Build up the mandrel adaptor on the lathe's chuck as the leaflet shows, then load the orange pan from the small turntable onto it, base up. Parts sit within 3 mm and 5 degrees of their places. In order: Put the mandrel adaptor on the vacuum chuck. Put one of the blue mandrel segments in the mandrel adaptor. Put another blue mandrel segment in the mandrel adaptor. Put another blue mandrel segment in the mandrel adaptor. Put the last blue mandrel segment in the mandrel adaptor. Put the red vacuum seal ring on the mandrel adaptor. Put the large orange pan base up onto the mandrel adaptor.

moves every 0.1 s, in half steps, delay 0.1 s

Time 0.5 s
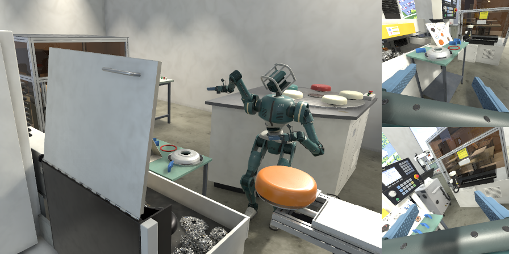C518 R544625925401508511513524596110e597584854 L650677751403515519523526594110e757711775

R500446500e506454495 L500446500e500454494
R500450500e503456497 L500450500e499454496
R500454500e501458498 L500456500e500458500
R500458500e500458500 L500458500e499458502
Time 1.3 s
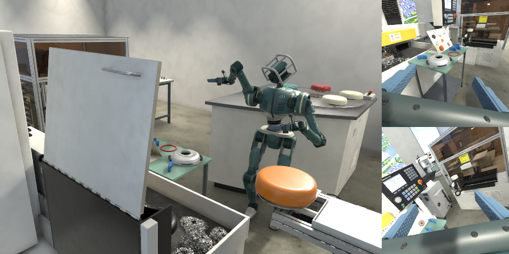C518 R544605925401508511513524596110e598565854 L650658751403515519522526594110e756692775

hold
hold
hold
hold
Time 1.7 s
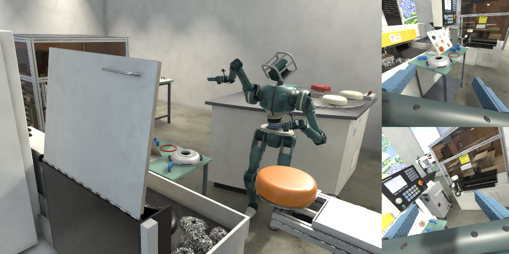C518 R544603925401508511513524596110e597561855 L650656751403515519523526594110e757688776

hold
B501500499
B507499495
B516498488
B527496479
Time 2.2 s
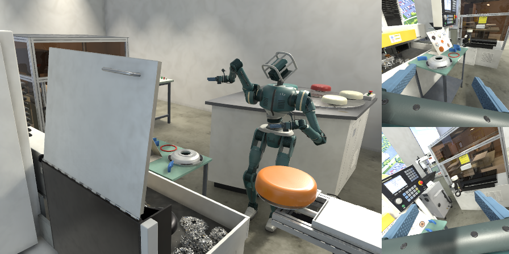C518 R544603925401507512513524596110e597561854 L649656750403514520523526594110e756688775

B537495471
B546493464
B553492459
B559490454
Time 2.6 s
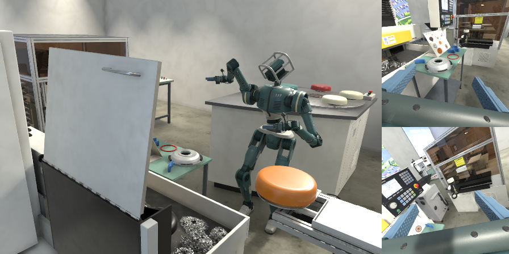C518 R541603925402508519521524595110e587561851 L632656743405515527530526592110e740688759

B565489450
B567489448
B569488446
B569488446
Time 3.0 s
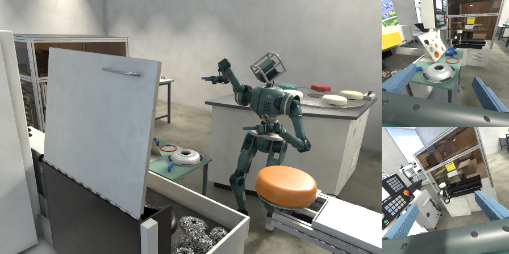C518 R533603927406508533534524591110e569561847 L597656734410515541543526586110e707688734

B568488447
B565489450
B560490454
B553492458
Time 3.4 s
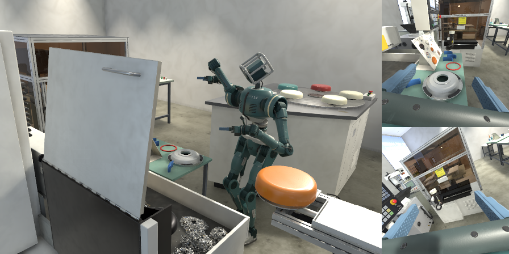C518 R526603930412508547548524585110e549561846 L559656729417515554556526579110e667688713

B545493464
B537495470
B529496477
B519498485
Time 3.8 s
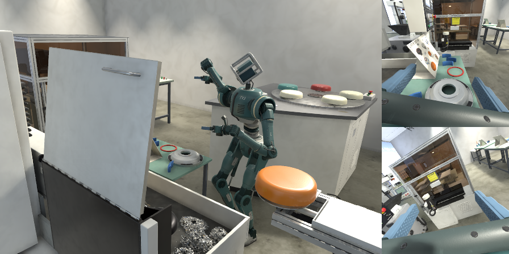C518 R521603933418508557557524579110e535561846 L533656730424515563564526572110e638688702

B509499494
hold
hold
hold
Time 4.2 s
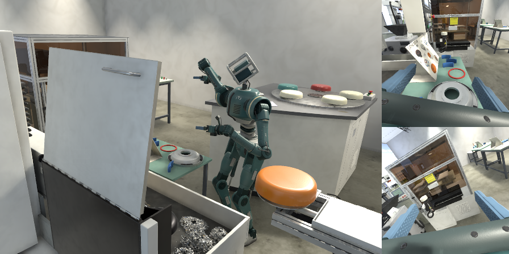C518 R520603934419508559559524577110e531561847 L526656730425515565566526570110e631688699

hold
R498490506507506498460 L505490506508504502460
R499480512515512498460 L512476510517506507460
R497470518522518496460 L519464514526510510460
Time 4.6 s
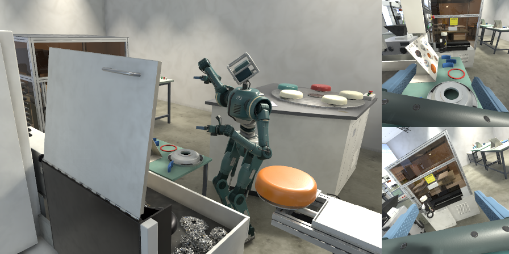C518 R520602934420507560560523577106e531561846 L527655731426513566567525570104e631688700

R496462522526522495460 L522456517532512511460
R496458522529524494460 L523452515534512512460
R496460520530524496460 L522450509535512514460
R497460518530526496460 L522448502537512515460
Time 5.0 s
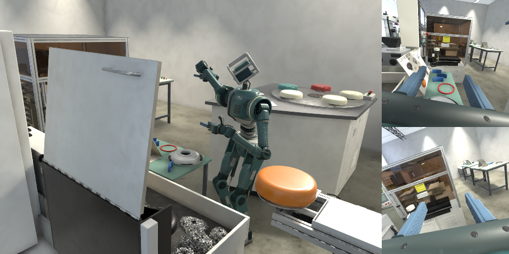C518 R519595938430498571571507570070e525566839 L531646734431493572570515569068e631692705

R498460514530526496460 L521448498538510513460
R502462509529526494460 L521446492538506511463
R504464507528528496500 L519448485538506511500
R505466504528528496500 L517448478538504511500
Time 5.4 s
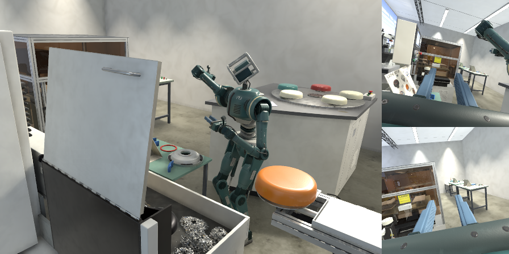C518 R519588941442485580581492557039e517575833 L535637733437470572574505567036e630695713

R506468500528528496500 L512452472539504509500
R509470496526528495500 L510454465540502507500
R512472493526528495500 L507456460538500505500
R517474492526528495500 L502460459539500501500
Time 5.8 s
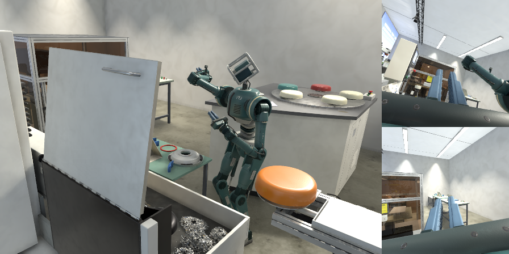C518 R521580942460468586591478534012e510588828 L539625727442445560576489564013e627698721

R520476489526530495500 L494464457540500499500
R522476488526530495500 L486470456539500495500
R525476484526530495500 L478476454538500490500
R528476481524530495500 L466484459535498485500
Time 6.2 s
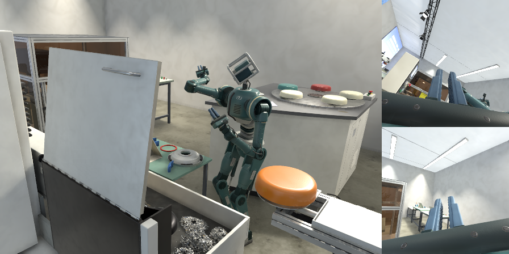C518 R524575940477453585595470509012e504605826 L538617718442431542576471558013e624699725

R531476478524532495500 L456492466533498478500
R531474473524532495500 L445504480527500472500e505488456
R531472472523530492500 L438514492518502466500e513476427
R532468468523530492500 L434524504511502462500e522456394
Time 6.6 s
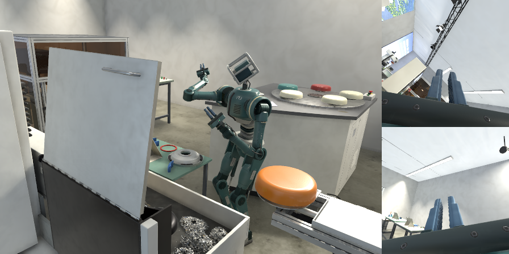C518 R530571936491440580593467486012e501623828 L530615712433431527571451550013e623697720

R531466465524530495500 L438530511505502462500
R525468464523528494500 L445534517498500464500
R521470462521526493500 L453534520495500467500
R522468461521524493500 L460538517492500469500e508346363
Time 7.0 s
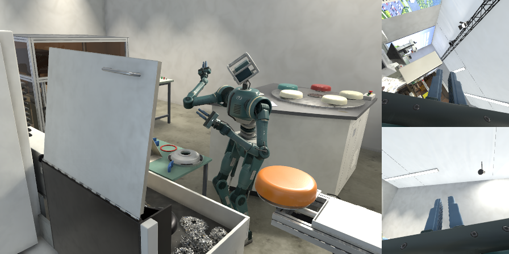C518 R537563928505426567585467458012e502639834 L516621714416451524554429545013e627684694

R522464454521524493500 L464548510489496466500e494354398
R519464449523526494500 L464554508487494465500
R515460440524528495500 L467560507485494465500
R513458433525528493500 L469562506483494464500
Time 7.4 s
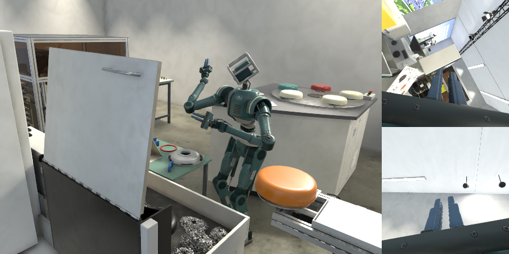C518 R541556918512417554574472439012e504651842 L507630717407474525536421550013e626656672

R509458426527530493500 L474566503482492461500
R506462421527530493500 L480566498483490464500
R501464417526528495500 L483568495483488466500
R500466408528528496500 L486570492483486464500
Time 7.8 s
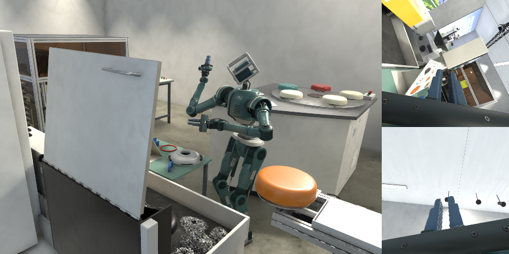C518 R543548903517408534557481420012e510662854 L502643718402501521512422561013e620639667

R494470405528528496500 L491572489483484464500
R490476404528526496500 L498572487483484466500
R488480399530526496500 L502574486482482468500
R484486396530526498500 L504574487484482468500
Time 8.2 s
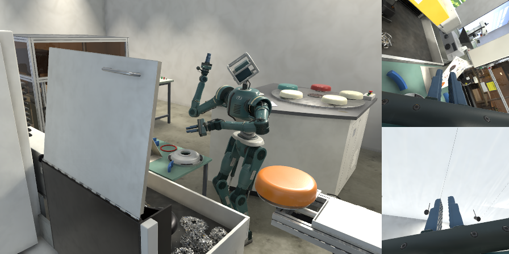C518 R542541884519402511540497408012e516667866 L500658715404527508486431571013e612630667

R483494395529526500500 L507574490484482468500
R480502390531526501500 L512578493484480468500
R478510389531526501500 L517580499484480470500e444500521
R477516391531526501500 L521582506484480470500
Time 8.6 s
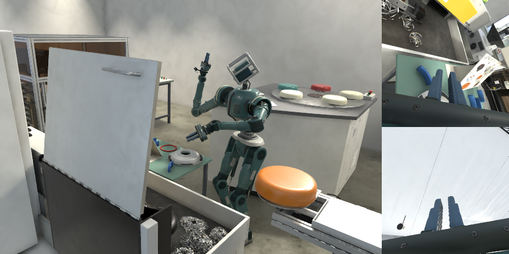C518 R539540861518403486522517404012e522667878 L501674713413548491462446575013e604629669

R475524391530526503500 L528584512482482470500
R473532392532526503500 L536588521480482469500
R472540394532524505500 L543590531477484471500
R473546399532522505500 L549586539477488472500
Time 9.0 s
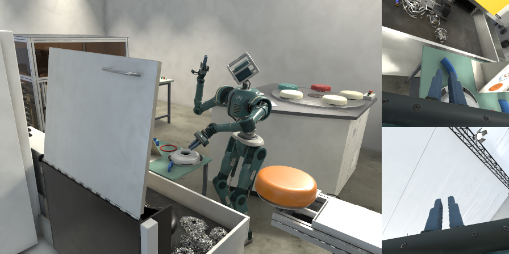C518 R533545838515409462503539408012e526664887 L507692715427563472442466574013e591632675

R473554400531522507500 L554582543475490472500
R472562402533524508500 L554570543476492476500
R471570406533524509500 L546554536480496482500
R473574413533522509500 L532536526487498488500e472520531
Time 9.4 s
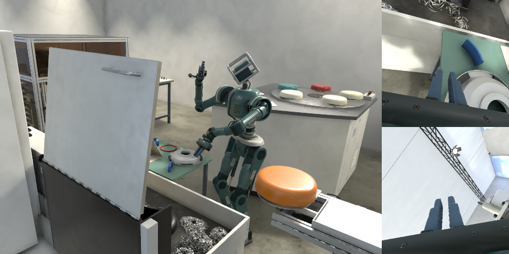C518 R528556817511420441487558420012e529660894 L518709723442568455433492574013e579641686

R472580417532520511500 L517518513
R472586423532520511500
R471592429534522512500
R470596437533520514500
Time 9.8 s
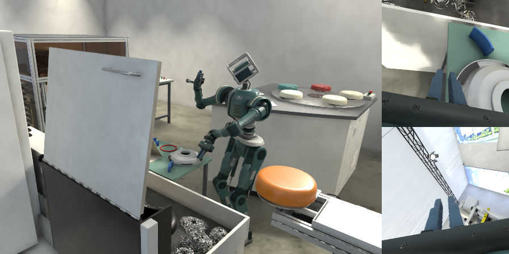C518 R522573800506437423470573438012e531655899 L522714727446568450432500573013e576644690

R471600444533520516500
R469602449531520515500
R470604458531520515500
R468608466533518516500
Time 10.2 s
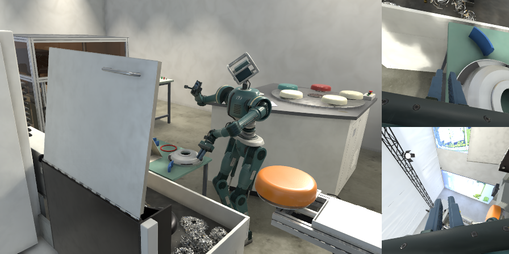C518 R516593787500456410455580461012e532649903 L522714727446568451432500573013e576644690

R469608472533518516500
R467608478530518517500
R465610484530518517500
R463610491530518517500
